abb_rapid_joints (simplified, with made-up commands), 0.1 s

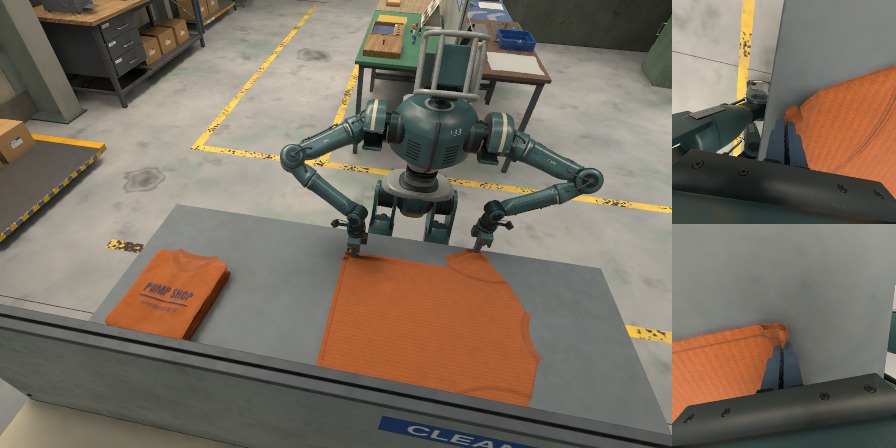R joints 72 56 -113 121 -119 64 -16, 316 -224 825, -1 1 -100, -100 1 1, 3. L joints 57 72 -111 139 -139 67 -12, 198 254 830, -1 -1 -100, 100 -2 -1, 3. Torso joints 461. Base. Camera 1263 -160 1906, -71 -10 -70, -17 98 3
T_ROB_R: MoveAbsJ [72.2,56.0,-112.7,120.6,-119.2,64.4,-16.3], v10, fine, tool0;
T_ROB_R: g_MoveTo 2.5;
T_ROB_L: MoveAbsJ [57.1,72.4,-111.4,139.2,-139.0,66.6,-12.0], v10, fine, tool0;
T_ROB_L: g_MoveTo 2.8;
Set_torso [460.9];
Set_base [0.0,0.0,0.0];

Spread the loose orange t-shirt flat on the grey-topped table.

T_ROB_R: MoveAbsJ [72.4,56.0,-112.5,120.5,-118.7,64.7,-16.5], v20, fine, tool0;
T_ROB_R: g_MoveTo 0.4;
T_ROB_L: MoveAbsJ [57.4,72.6,-111.2,139.3,-138.5,66.9,-12.3], v30, fine, tool0;
T_ROB_L: g_MoveTo 4.1;
Set_base [0.1,0.0,0.0];
